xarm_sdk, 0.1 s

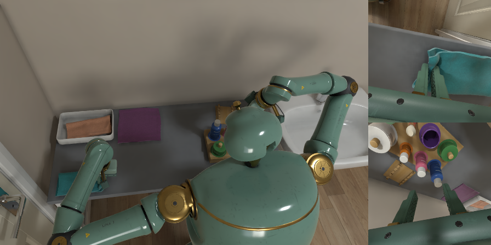R 408 -99 221, 32 26 -91, -64 77 0, 48. L 373 460 17, 2 13 -99, 15 98 13, 8. Base. Camera -149 337 996, 58 -21 -79, -27 -96 6
right.set_servo_cartesian([408.1, -99.5, 221.4, -179.8, 24.4, -140.0])
right.set_gripper_position(373)
left.set_servo_cartesian([372.6, 459.5, 16.8, 172.3, 0.2, 171.4])
left.set_gripper_position(60)
base.move(0.0, 0.0, 0.0)

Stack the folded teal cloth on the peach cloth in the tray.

right.set_servo_cartesian([408.3, -99.0, 221.4, -179.8, 24.4, -140.0])
left.set_servo_cartesian([373.5, 464.9, 26.3, 173.1, 0.9, 171.4])
